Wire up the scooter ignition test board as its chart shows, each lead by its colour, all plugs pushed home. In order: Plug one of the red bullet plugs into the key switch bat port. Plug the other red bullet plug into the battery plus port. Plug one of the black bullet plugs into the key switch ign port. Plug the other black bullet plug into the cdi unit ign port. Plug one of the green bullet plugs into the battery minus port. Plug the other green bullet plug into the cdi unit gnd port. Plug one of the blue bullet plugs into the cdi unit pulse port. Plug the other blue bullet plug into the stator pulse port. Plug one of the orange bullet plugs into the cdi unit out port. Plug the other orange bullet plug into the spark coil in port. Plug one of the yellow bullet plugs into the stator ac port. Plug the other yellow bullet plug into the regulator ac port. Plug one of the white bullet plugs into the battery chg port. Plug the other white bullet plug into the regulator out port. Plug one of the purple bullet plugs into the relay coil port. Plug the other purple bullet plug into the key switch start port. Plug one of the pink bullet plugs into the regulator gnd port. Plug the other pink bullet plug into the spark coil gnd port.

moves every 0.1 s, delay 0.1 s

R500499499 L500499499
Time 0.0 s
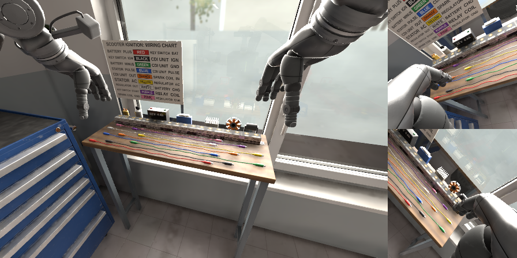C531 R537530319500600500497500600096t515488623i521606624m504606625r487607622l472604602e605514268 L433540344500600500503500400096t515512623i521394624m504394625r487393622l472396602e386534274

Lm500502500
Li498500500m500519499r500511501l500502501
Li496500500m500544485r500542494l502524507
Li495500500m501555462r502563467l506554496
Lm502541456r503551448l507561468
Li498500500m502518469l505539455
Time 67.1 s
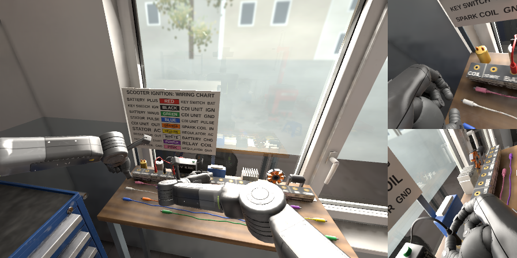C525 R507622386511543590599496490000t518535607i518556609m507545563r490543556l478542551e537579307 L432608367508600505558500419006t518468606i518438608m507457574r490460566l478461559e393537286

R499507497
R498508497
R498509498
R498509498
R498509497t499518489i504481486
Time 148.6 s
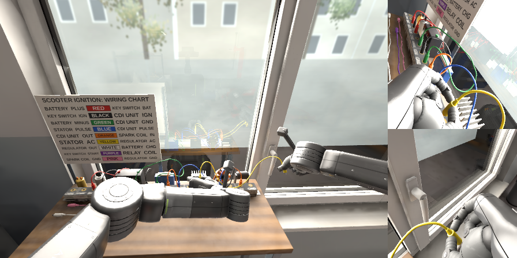C525 R584605371478583550592500540001t517534606i519557608m507544564r490542558l478541553e618552275 L503614370504544590600500496001t517466606i518443608m506456565r490458557l478459552e457575304

R476511497510506504500 L499512508
R482508498507505503500 L499508506
R489504498 L499504502
hold
L499499499
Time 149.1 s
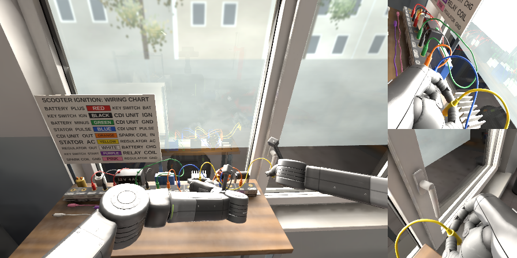C525 R576609371478577560594500534001t517534606i519557608m507544564r490542558l478541553e616555279 L504619373504543590600499496001t517466606i518443608m506456565r490458557l478459552e459577303

hold
R499499499
hold
R499499499501500500500
L498498499
L497498499
hold
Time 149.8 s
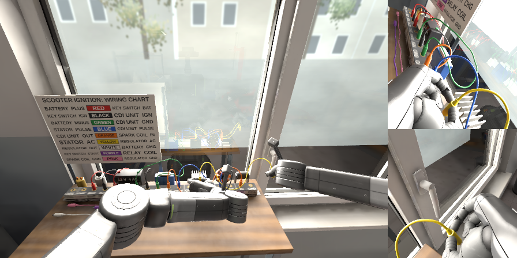C525 R576609371478576561594500534001t517534606i519557608m507544564r490542558l478541553e616555279 L503619373504543590600499496001t517466606i518443608m506456565r490458557l478459552e458577303

hold
hold
L500500499500500501500
L500502499e501507497
L500504498500500501500e502511497
L499504498500500501500e501511497
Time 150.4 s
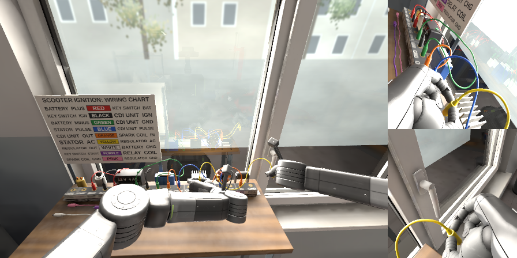C525 R576609371478576561594500534001t517534606i519557608m507544564r490542558l478541553e616555279 L503619373503544590600500496001t517466606i518443608m506456565r490458557l478459552e459578303

L499504499
L499503499
L499504499
L499504499
Lt499497498
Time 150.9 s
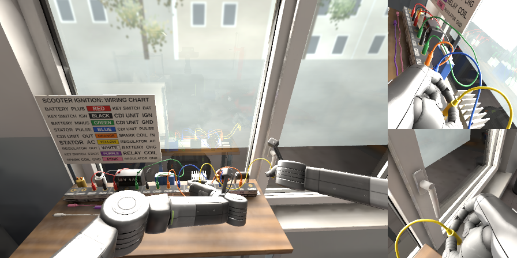C525 R576609371478576561594500534001t517534606i519557608m507544564r490542558l478541553e616555279 L503622373503543590600501496001t518466606i518443608m506456565r490458557l478459552e459582302

Lt499496498i501505498m500499499
Lt499495497i501506497m500499498r500499499l500500499
Lt499494497
Lt499493497i502507496
L499501498t500488494i503512493
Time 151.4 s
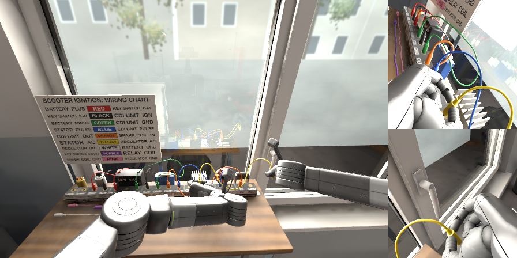C525 R576609371478576561594500534001t517534606i519557608m507544564r490542558l478541553e616555279 L503622373503543590600501496001t518466606i519443608m506455563r490457557l478459551e459582302

Lt500483490i503517489
L500502497t501483490
Lt501482489i504518488
L500503497
L500504497
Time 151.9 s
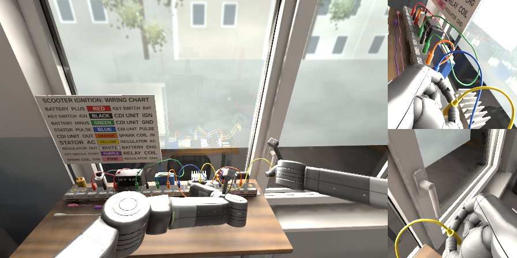C525 R576609371478576561594500534001t517534606i519557608m507544564r490542558l478541553e616555279 L503622373503543590600501496001t518465606i519444608m506455563r490457556l478459551e459582302

L500506497
L501506497
L501507497
L501508497
L501509498t502482490
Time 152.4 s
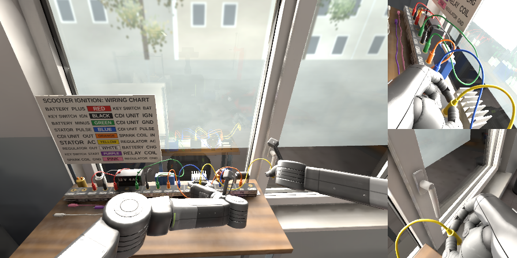C525 R576609371478576561594500534001t517534606i519557608m507544564r490542558l478541553e616555279 L504623373503543590600501496001t518465605i519443608m506455563r490457556l478459551e460582302

Rt501503499m500500501l501500500 L501510498
L501509497
L502507497
L502508497
hold
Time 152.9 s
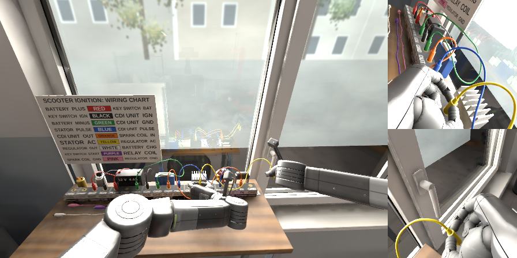C525 R576609371478576561594500534001t518534606i519557608m507544565r490542558l478541553e616555279 L504624373502543590600502497000t519464605i519443609m506455563r490457556l478459551e461583302

hold
L502507497t501484492i503517489
L501505498t500492496i501509494m500501504r500502503l500501501
L501503498t499501501i500499498m500501508r500502507l501502506
L500501497500500500500t499504502i499495499m500500508r500502508l501502508
L499498494t498505502m500500507r500501507
L498493490i500496500m500501504r500501504
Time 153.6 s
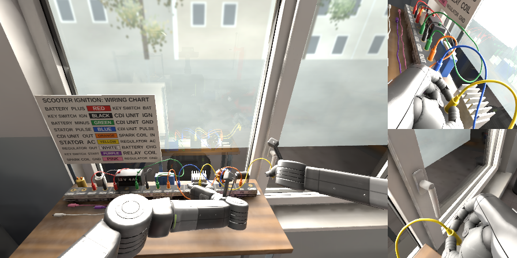C525 R576609371478576561594500534001t518534606i519557608m507544565r490542558l478541553e616555279 L504625371502543590600502496005t518467607i518439608m506456572r490460565l479461558e460583301

L496491484i500499500m500500502l500500501
R497498498 L492490479499501500500m500500501
R491498497502502500500 L482491479497502500500
R482499495504503501500 L471491482494504500500t501499499
R467500492509506503500 L458492486491506501500e450477509
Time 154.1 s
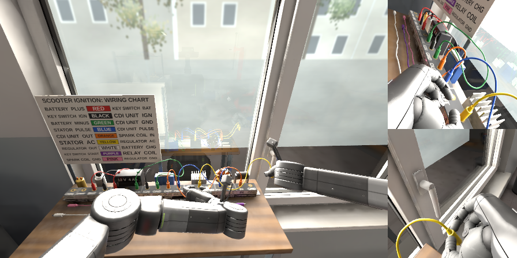C525 R574609371479575562595500533001t518534606i519557608m507544565r490542558l478541553e615555279 L499621364504546589600502494007t517469607i518437608m506456574r490460566l479461559e453581303

R455500490513508504500 L448491488489507501500e442467507
R446502489516510504500i500496498 L442492489488508502500
R443504491517510503500e455511539 L442492490487508502500
R443509496516510503500e444506541 L442492490487508502500
R448511502515510502500e436500539 L443492489487508502500
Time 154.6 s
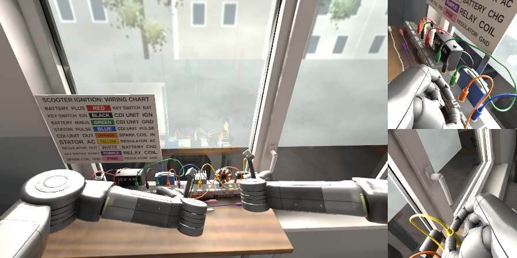C525 R552610367485557581598499518001t518534606i519557608m507544565r490542558l478541553e603560292 L475618358514562577598502481006t518468606i518437608m506456574r490460566l479461559e425568305

R460514506512508502500e444501529 L443493489487509503500
R472515508509505501500e454502520 L444492489487509503500
R487514509e471499511 L445491490488508504500
R496513509e482497506 L446492489488508504500
R501509507e490498503 L445491489488508505500
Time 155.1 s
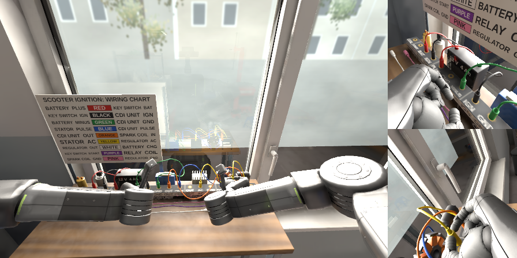C525 R537616371493544590600499509001t518534606i519557608m507544565r490542558l478541553e579560306 L447615352520578559594501466006t518468606i518437608m506456574r490460566l479461559e395558292

R501506504 L445491489488509505500
R500503501500500500500 L445492490489509505500
L445492490489508505500
L445492490489508506500
L445492490489508506500
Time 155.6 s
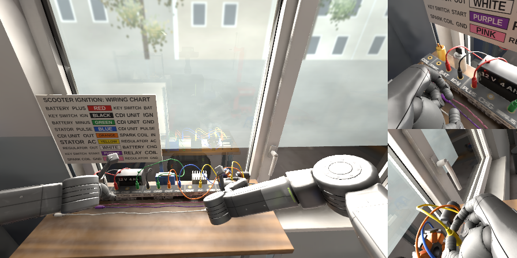C525 R537619373493544590600499509001t518534606i519557608m507544565r490542558l478541553e576560307 L419612347521589540588501453006t518468606i518437608m506456574r490460566l479461559e374553269

L445492490489509507500
L446491489489509507500
L446491489490509508500
L447491490490508508500e492500472
L448492490490508508500
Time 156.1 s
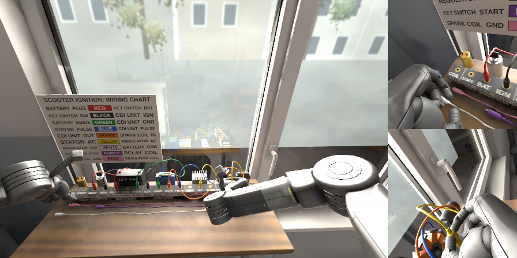C525 R537619373493544590600499509001t518534606i519557608m507544565r490542558l478541553e576560307 L389609341513598518579500439006t518468606i518437608m506456574r490460566l479461559e363554247

L453492491491508507500
L462495492493506506500
L474495495496504505500
L488497497498502503500
hold
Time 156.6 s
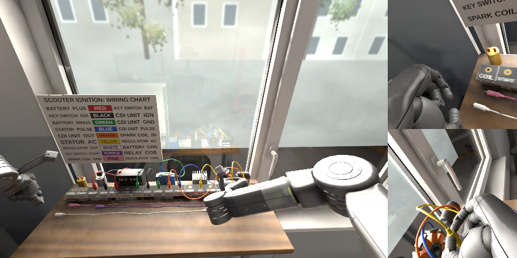C525 R538619374493544590600499509001t518534606i519557608m507544565r490542558l478541553e577560307 L372607338506600507573500432006t518468606i518437608m506456574r490460566l479461559e362555242

hold
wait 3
L503498499
hold
hold
hold
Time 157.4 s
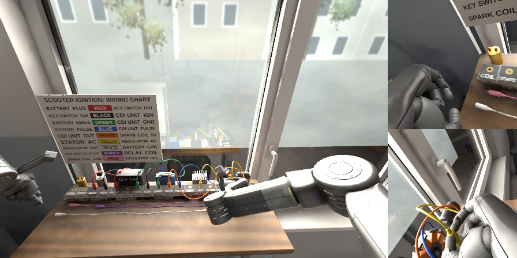C525 R537619373493544590600499509001t518534606i519557608m507544565r490542558l478541553e576560307 L372607337506600506573500432006t518468606i518437608m506456574r490460566l479461559e362555242

R502500500500500499500 L501499499
R502501500500500498500
R502503500500500497500
R502504499500500497500
R502504499
R501504499
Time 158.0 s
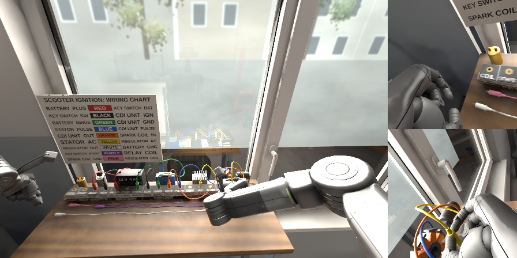C525 R538621374494544590600495509001t518534606i519557608m507544565r490542558l478541553e575561307 L372607337506600506573500432006t518468606i518437608m506456574r490460566l479461559e362555242

R501504499
R501504499
Rt500504498
Rt500505498i501495498m500500499
Rt499506498r500501499l500500499
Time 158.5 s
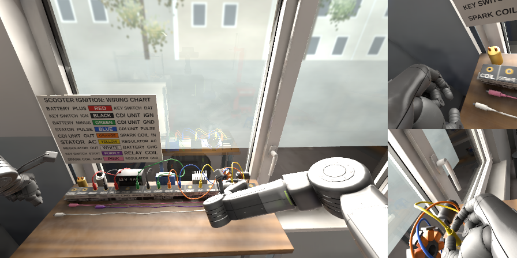C525 R538622374495544590600495509001t519534606i519557607m507544565r490542558l478541553e575562308 L372607337506600506573500432006t518468606i518437608m506456574r490460566l479461559e362555242

Rt499507497i501494497m500501498
Ri501493497r500501498
Rt500508496
Rt500510495i502490495
R500501499t501516491i503485491r500500501
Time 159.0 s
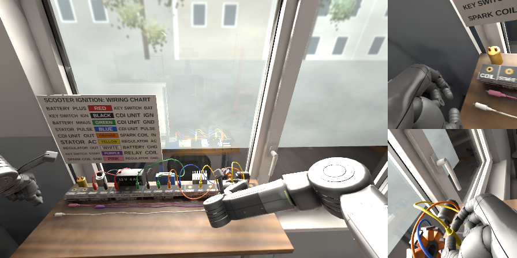C525 R538622374495544590600495509002t519535606i518557608m507545563r490543556l478541551e575562308 L372607337506600506573500432006t518468606i518437608m506456574r490460566l479461559e362555242

R500502498t501518489i504483489r500500501
Rt501519489r500500499
R500503497500500500500r500500499
R499504498
R499505498l500501499
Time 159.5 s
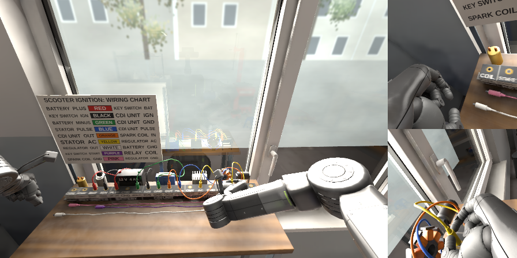C525 R538622374495543590600495508001t519535607i518557608m507545563r490543556l478541551e575562308 L372607337506600506573500432006t518468606i518437608m506456574r490460566l479461559e362555242

R499506498
R499507498
R499508498
R499509498
R498509498
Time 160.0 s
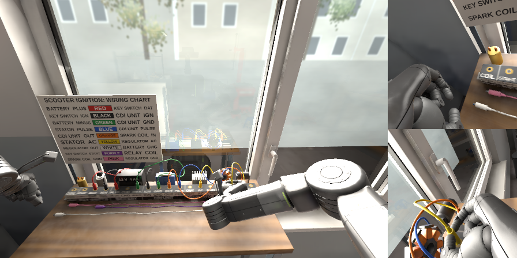C525 R538623374495543590600494508001t520536606i518557608m507545563r490543556l478542551e574563308 L372607338506600506573500432006t518468606i518437608m506456574r490460566l479461559e362555242

R498510498
R498510498
hold
R498506498
hold
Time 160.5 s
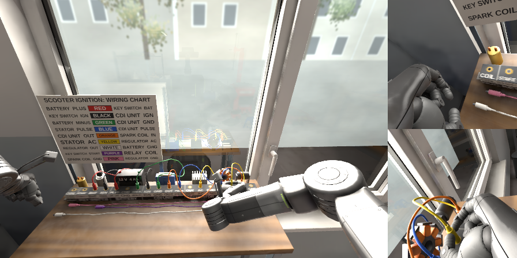C525 R537625374495543590600494508000t521536606i518558609m507545563r490543556l478542551e573564308 L372607338506600506573500432006t518468606i518437608m506456574r490460566l479461559e362555242

hold
R499506498 L501500500500499500500t499498500i500503500
R499505498t499512493i503487492m500499503r500499502l500499501 L501501501501497499500t499496500i500505500
R500503498t498502499i501497497m499500506r500498507l501499504 L501503501502494499500t500496500
R500501498500500500500t497496501i500504499m500498508r500499506l501497508 L501505501503491498500i500504500
R501499495t497495501i500505499m500498505r500499505l501498504 L501506501503489498500i500502500
R502495492t497500500i500499499m500499506r500499505l501499505 L502507501503489498500i500501500
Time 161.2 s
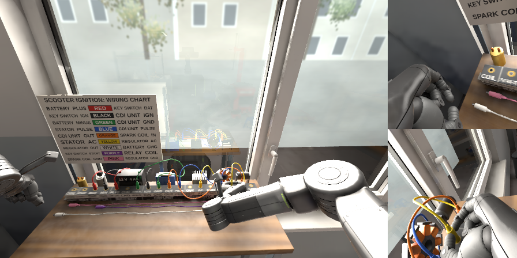C525 R538625373495544590600494508001t520536606i518559608m506544569r490541561l478540555e574564308 L372608338507599509578500437000t518464606i518442608m506456574r490460566l479461559e362555243

R502492486t500505498i501494498m500500502r500499502l501500502 L502506500503489498500t500500499i501503498m500500499r500499499
R501491480499501500500t500508496i501491497m500501498r500500498l500501499 L502506500504489498500t499500500i500501500m499500500r500499500
R495490477496501500500t500501500i500500501m500501501r500500501l500500501 L501506500504489498500t500500499i500502499
R489488477492501500500t500498501i500501501 L501507501504488498500t500497499i500503499m500500498r500500498l500500498
R482488479487500500500t500500501i500499500m500500501r500500501l501500500e489478502 L501507501503488499500t500499501i500499501m500500501r499500500l501500500
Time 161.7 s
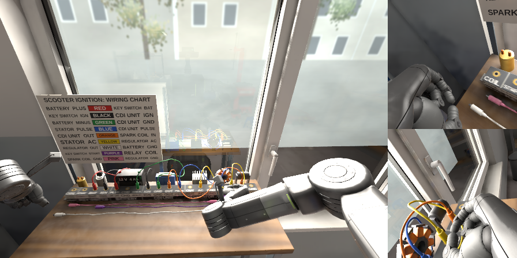C525 R537622366496546589600494507000t518539604i519555606m507544571r490540563l479540557e575562307 L372612339508598516589500454000t517463606i519444608m506457574r490459566l479461559e362556245

R477488480484501500500t500498501i500501501m500500501r500500501l500500501e483475503 L501508501503489499500i500498501m500500501l500500501
R473487481482501500500t500501500i500498500m499500500r500500499l501500500e481479503 L501509500504489499500t500501501r500500501l500500501
R472489480480501500500t500500501i500501501m500500501r500500501l500500501e481481502 L501510499504489499500
R475492482480501500500e478482502 L502510500504489499500
R477497484481501500500e480488502 L502510500504489499500e504500508
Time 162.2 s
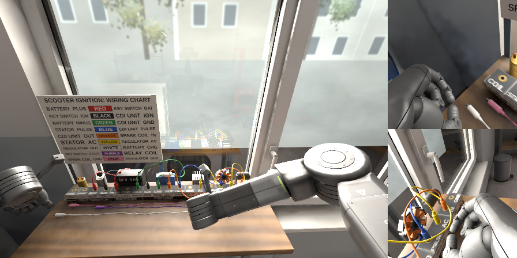C525 R525618355497568573600496508000t518537606i519556607m506544574r490540565l479539559e568553308 L372618340507597524596500472000t517463606i519443608m506457574r490460566l478461560e364556249

R480507486480501500500e484498502 L501513499504488499500
R483511488481501501500 L501510501504489500500
R486517489481500501500 L501511500503489500500
R487517490483500500500 L501510500503490500500
R490513493487500500500 L501507499503492500500
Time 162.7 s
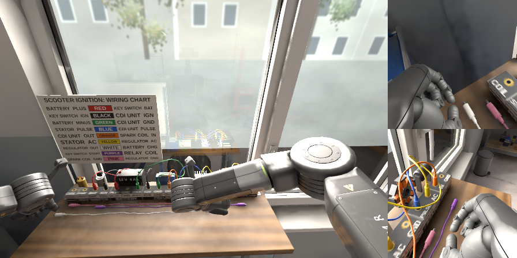C525 R515622348498588547600499507000t518537606i519556608m507544574r490540566l479539560e561551309 L372623340502595531600500491000t517463606i519443608m506457574r490460566l479461559e365556254

R494509495491500500500 L501505499502495500500
R498503497495500501500
R500500498
hold
hold
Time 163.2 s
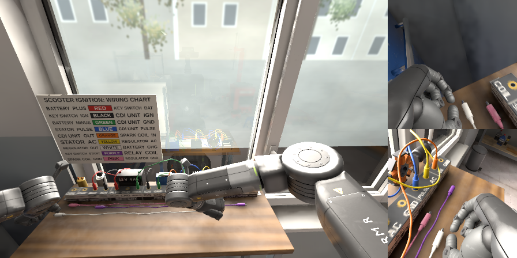C525 R512626345497594534600501507000t518537606i519556608m507544574r490540566l479539560e558554310 L372626341500594534600500499000t517463606i519443608m506457574r490460566l479461559e366557256

hold
hold
hold
R502500499
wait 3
R501503506 L501503505
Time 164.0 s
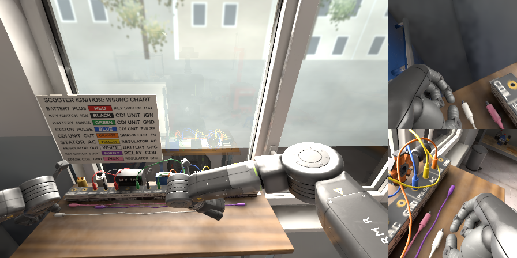C525 R512627345497594534600501507000t518537606i519556608m507544574r490540566l479539560e558554310 L372626341500594534600500499000t517463606i519443608m506457574r490460566l479461559e366557256

R501507512 L501508511501499500500
R501512516500500499500 L501513516
R500513515 L501514516
R500513510 L501514510
R501513503 L501512503
